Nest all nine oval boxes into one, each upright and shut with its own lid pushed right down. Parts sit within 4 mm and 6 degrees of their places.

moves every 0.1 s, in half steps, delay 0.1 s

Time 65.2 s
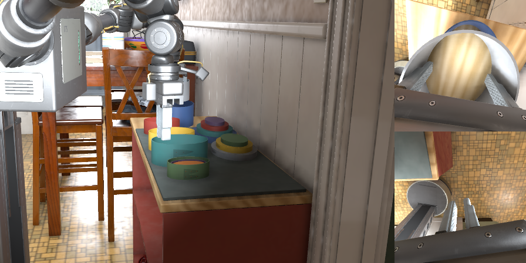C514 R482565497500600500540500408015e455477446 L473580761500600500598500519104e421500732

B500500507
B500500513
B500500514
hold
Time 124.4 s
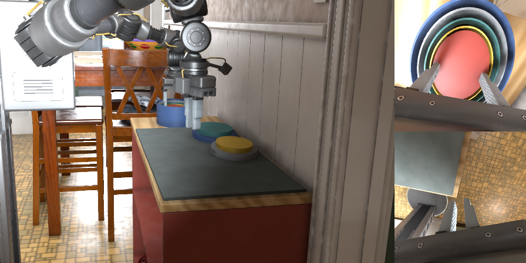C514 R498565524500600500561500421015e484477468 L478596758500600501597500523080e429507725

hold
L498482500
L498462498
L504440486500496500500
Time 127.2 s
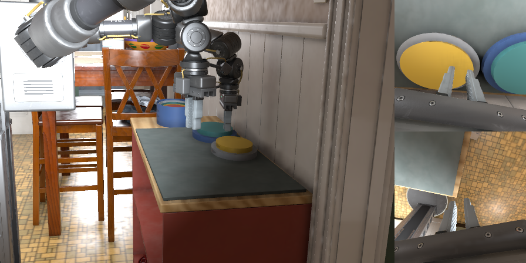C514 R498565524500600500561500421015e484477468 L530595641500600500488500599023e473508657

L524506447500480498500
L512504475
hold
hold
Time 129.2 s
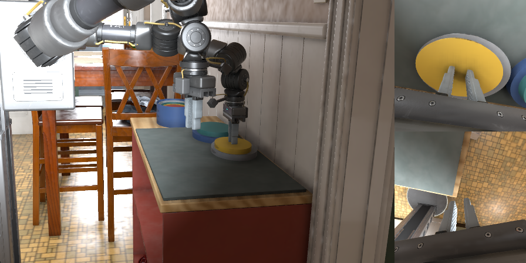C514 R498565524500600500561500421015e484477468 L532602630500600500479500598023e474515645

hold
hold
hold
hold
L500486502500506500500
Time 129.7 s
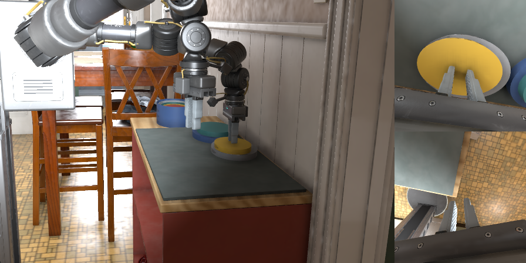C514 R498565524500600500561500421015e484477468 L532601630500600500479500598023e474515645

L497472506500516500500
L496474512500534500500
L496488516500550500500
L495496519500562500500
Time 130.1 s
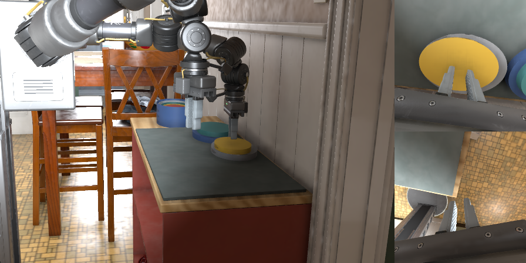C514 R498565524500600500561500421015e484477468 L532597631500600500496500600023e474510649

L495498521500568502500
L495498521500570502500e499476520
R500500502500500500508 L495498521500570500500e497474522
R508506515500502500500 L495500521500570500500e497482520
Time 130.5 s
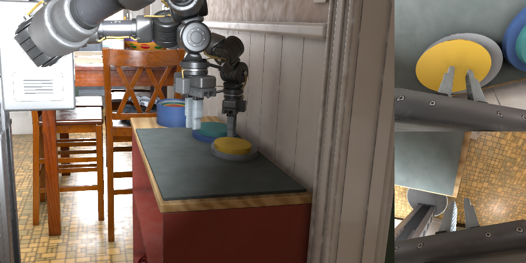C514 R498565524500600500561500421015e484477468 L531597635500600500537500593023e474507652

R517514535500506500500 L495500521500570500500e497492520
R533526563500510500500 L497502524500570500500e497500520
R544534587500514500500 L497500524500572500500e497494522
R548538598500516500500 L495500521500572500500e497494522
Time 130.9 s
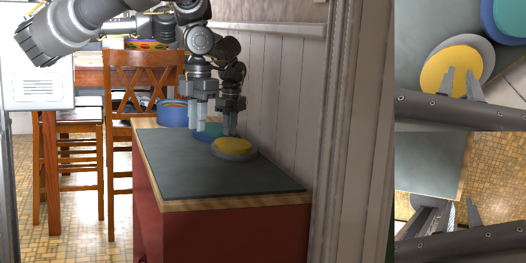C514 R501568531500600500558500419023e489477475 L530596639500600500577500564023e473505656

R548538600500516500500 L495500523500570500500e497498522
R550540600500516498500 L495498521500570500500e497500520
R552540601500516498500 L495500521500570500500e497500520
R552540601500516498500 L495500521500570500500e496492514
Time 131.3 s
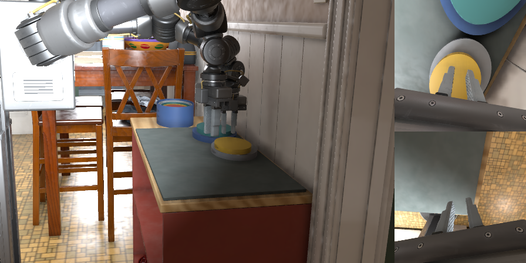C514 R511576551499600499549500413023e499482497 L529597644500600500598500519023e472504661

R550540600502516498500 L495500519500572500500e496494514
R550540600502516498500 L495498521500572500500e496496516
R550538600500516498500 L495498521500570500500e495500519
R552538601500516498500 L495500521500570500500e495498519
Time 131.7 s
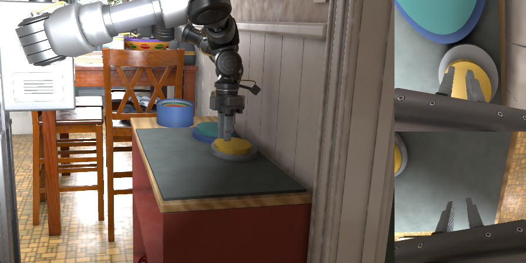C514 R523585574499600500537500407023e504491524 L528596649500600500593500463023e471503665

R552538601500516498500 L495500521500572500500e495498519
R552538601500516498500 L495498523500572500500e495500518
R549540596500516498500 L495500521500570500500e495500519
R540530575500514498500 L495500521500570500500e495500518
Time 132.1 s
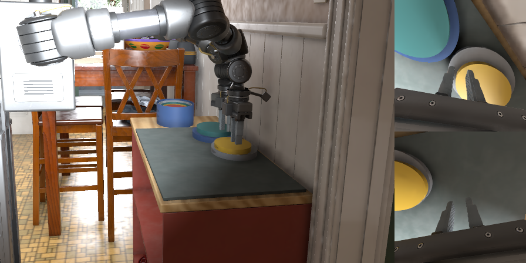C514 R533593594499600499527500404023e500502550 L527596653500600500564500423023e470503669

R527518550500508498500 L495500519500566500500e496498516
R515508524502504498500 L496500514500552500500e496498512
L499498508500536500500e499502506
R502500500 L499498504500520500500
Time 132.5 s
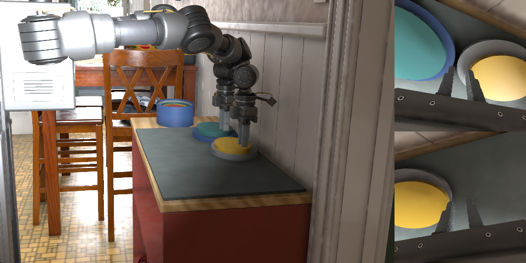C514 R538596603499600500521500402023e496507560 L526597657500600500530500405023e470503671

hold
hold
hold
hold
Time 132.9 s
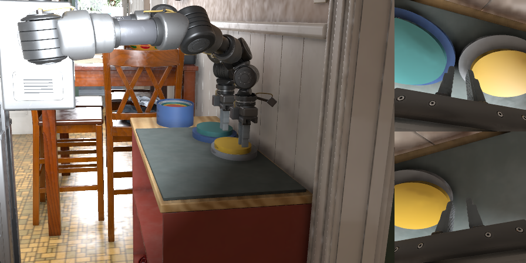C514 R538597603500600500521500402023e497507560 L526597657500600500521500402023e470503671

R500512498 L500512498502498500500
R500526500 L500526498
R500532500498500500500 L500534498
R500526502 L500530500
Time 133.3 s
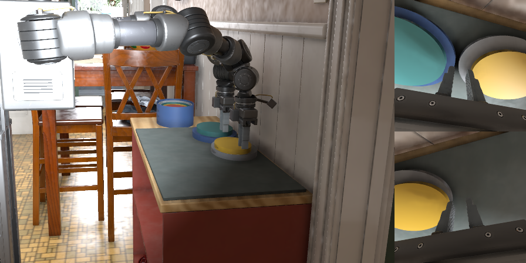C514 R538600603500600500521500402023e496510561 L526600657500600500522500402023e470506670

R499514506 L501518496
R497506510 L501506490
R497500510 L502500488
R497500508 L501500492
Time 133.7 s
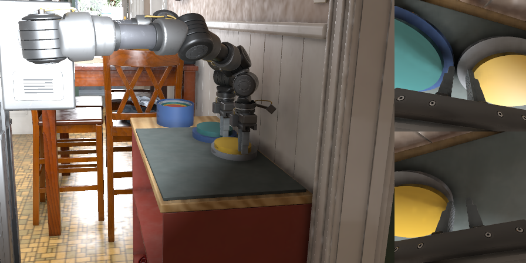C514 R538603604500600499521499402023e495512563 L526603656500600500522500402023e471508669

hold
L501500494
hold
hold
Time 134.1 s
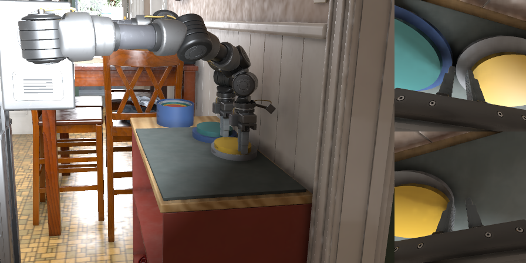C514 R538603605500600499521499402022e495512564 L527603656500600501522501403022e471508668

R497486506 L501486494
R493472507504500501500 L501470496498502498500
R476452515504508501500 L493450505498510498500
R452440523502516500500 L486438514498518500500
R431438532502524500500 L480438525496526499500
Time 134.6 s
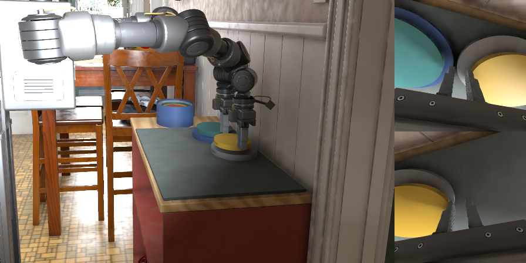C514 R537598605500600499519499402022e496508562 L526598657500600501520501402022e470504671

R415446540504530503500 L475446531496532499500
R410450545504534503500e497460493 L473454532496534499500
R412456546504534503500e489458504 L473456530498534500500e473468547
R427464540502526500500e486462510 L479464521498528500500
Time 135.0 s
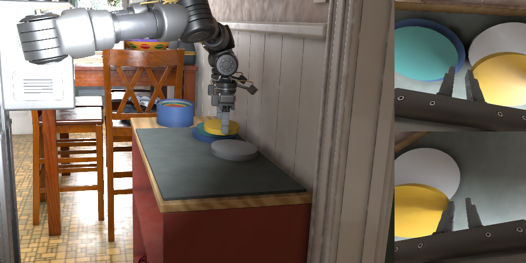C514 R519586612500600500496500400021e496497559 L521586665501600501497501400021e464492682

R447474529502518500500e488470510 L484474512496520499500
R473486518e493482505
R490494511e498494500
Re500500498 L501500492498502502500
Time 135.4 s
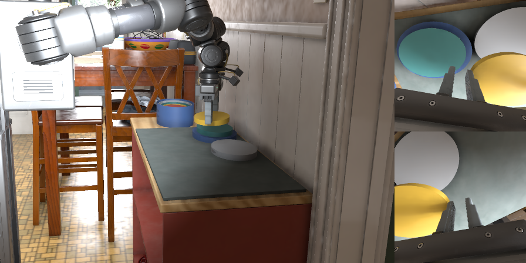C514 R510582617501600500485500401021e494493560 L518582668501600500486501401021e462490685

hold
R499498506504500501500
L497498493
hold
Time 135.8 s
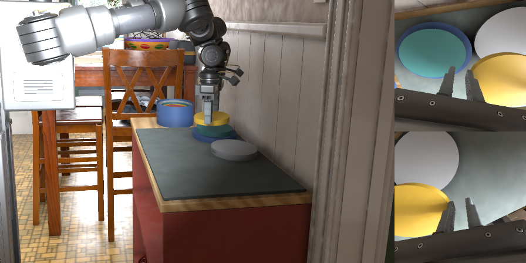C514 R510582617500600500484500401022e494493560 L518582668501600501486501401022e462490685

hold
B500500499
B500500494
B500500487
B500500480
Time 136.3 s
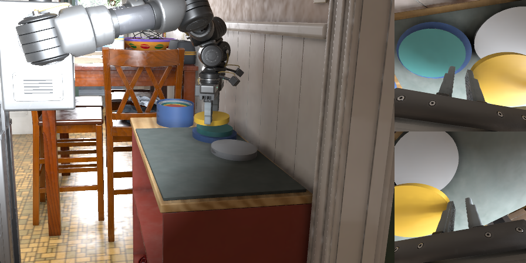C514 R510582615500600500483500401022e494493558 L519582667501600500485501401022e464490683

B500500474
B500500468
R501498504 L499498490 B500500462
B500500455
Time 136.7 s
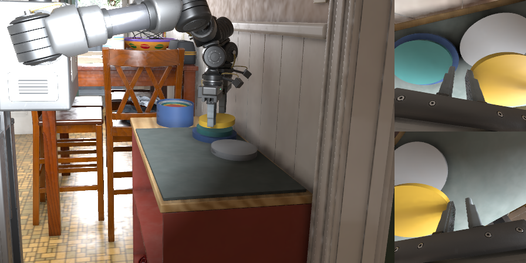C514 R513582606500600500476500403022e493493551 L525582657501600500478501403022e470490678

B500500450
L499500490 B500500445
R499498504 B500500440
B500500436
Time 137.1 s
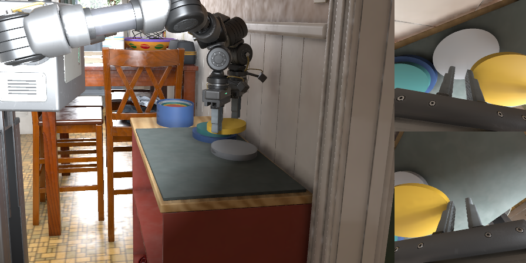C514 R516582585500600500462500407021e488493534 L536582634501600500463501407021e485490662

L497498492 B500500432
B500500428
R501496504 B500500424
L495498491 B500500422
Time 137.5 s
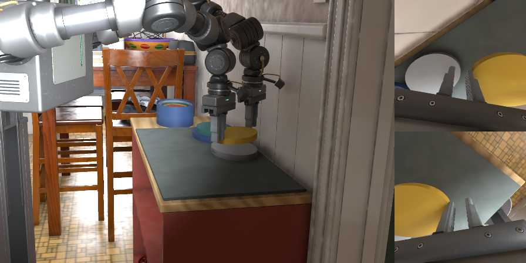C514 R515582557500600500444500417022e477493512 L544582600501600500445501416022e500490639

B500500420
B500500418
R503498505502500498500 B500500417
R503498505 L495498493498502502500 B500500415
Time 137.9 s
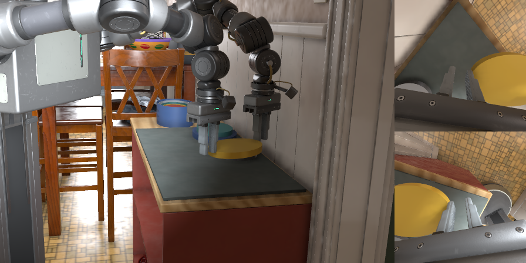C514 R504582520500600500423500436021e452493485 L544582554501600500424501435021e513490599

B500500414
L493498495 B500500416
B500500417
B500500419
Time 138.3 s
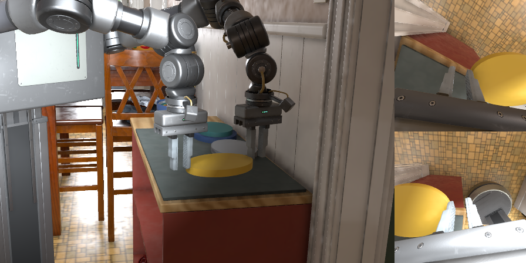C514 R486582489500600500409500458022e427493469 L533582512501600500410501457022e514490564

B500500420
B500500422
B500500426
R505498505 B500500428
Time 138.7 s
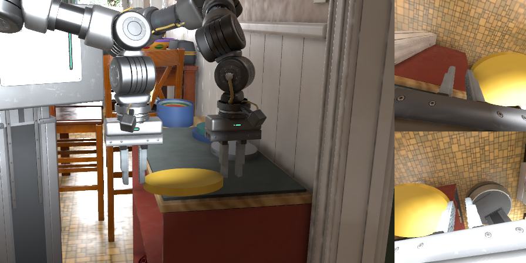C514 R465582469500600500403500478022e407493462 L516582481501600500403501477022e510490539

B500500432
B500500438
L494498501 B500500442
R508498503 B500500447
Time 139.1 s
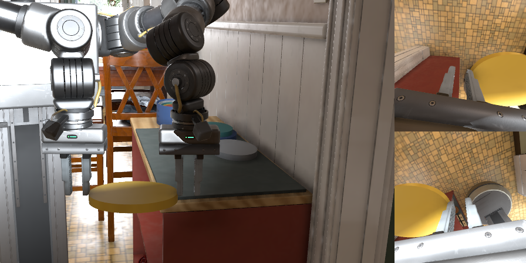C514 R441582454500600500400500498022e383493459 L493582455501600500400501497022e499490513

B500500452
B500500459
L496500501 B500500464
B500500471
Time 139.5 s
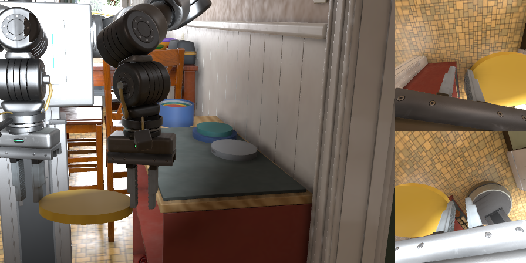C514 R420582445500600500401500515022e362493460 L472582438501600500401501513022e487490493

R510498501 B500500477
B500500483
L495498503500500502500 B500500490
R508498501 B499500496
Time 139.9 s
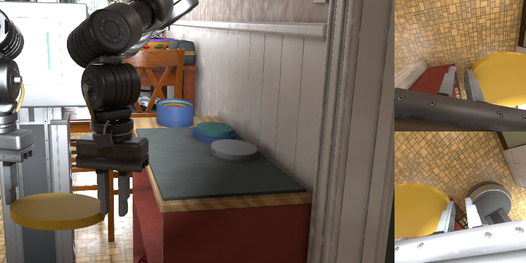C514 R412582443500600500402500521021e356493462 L463582432501600500402501520021e482490488

B492500500
B481500501
B468500501
R505492509 B457500500
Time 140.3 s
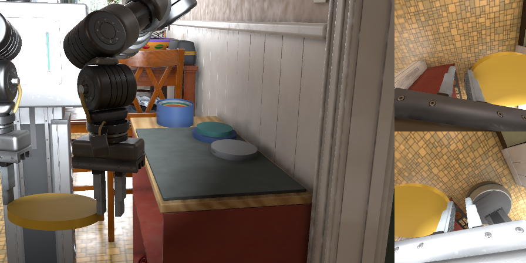C514 R411583447500600501402500521022e355493469 L463583437501600500402501520022e481490495

B448500500
B442500500
B438500500
B437500500
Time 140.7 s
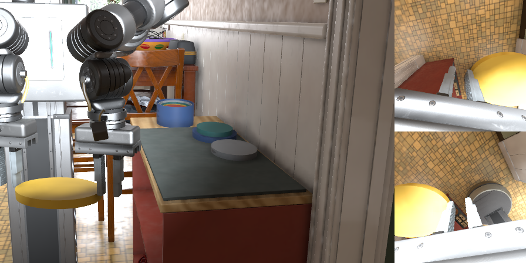C514 R406582471500600500402500521021e350493494 L458582461501600499402501520021e476490520

B440500500
B444500501
B452500501
B462500500
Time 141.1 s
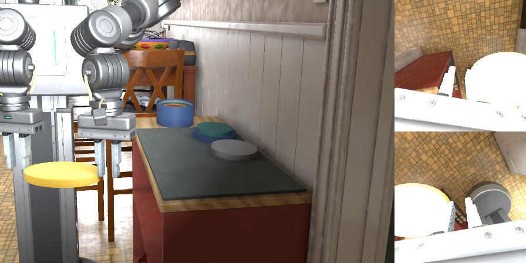C514 R401581497500600500402500521021e345493517 L453581486501600499402501519021e472490543

B474500500
B486500500
B496500501
B500500505
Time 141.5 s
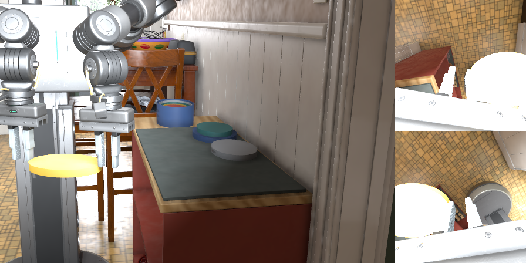C514 R399581506500600500402500521021e344493524 L451581496501600499402501519021e470490551

B501500511
B501500517
B500500522
L495498503 B500500528
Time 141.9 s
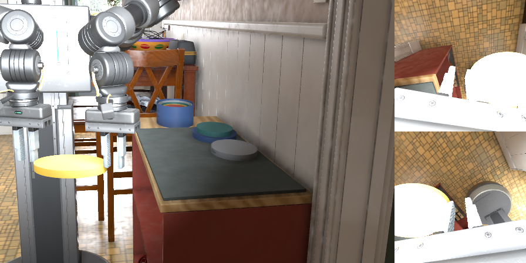C514 R403582506500600500402500518021e347493524 L455582497501600499401501517021e473490553

B500500533
B500500537
R508498501 B500500541
B500500547
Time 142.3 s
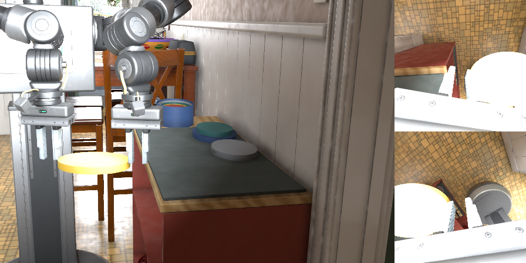C514 R418582512500600500400500507022e362493522 L470582508501600500400501506022e483490568

R508498503 B500500551
R508498503500498498500 B500500556
B500500559
B500500564
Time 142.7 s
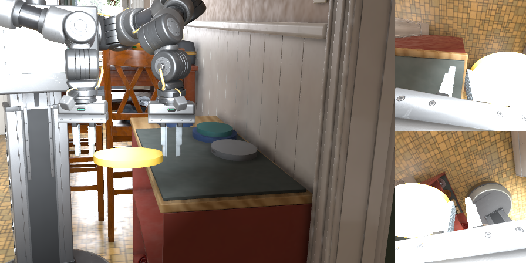C514 R438582522500600501400500490022e382493524 L490582527501600500401501490022e493490589

L494498501 B500500567
B500500571
B500500573
R507498505 B500500576
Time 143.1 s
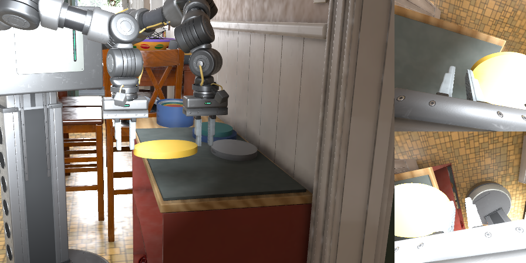C514 R461582539500600501405500470022e406493530 L511582555501600500405501469022e501490617

B500500577
L494498497 B500500580
B500500581
B500500584
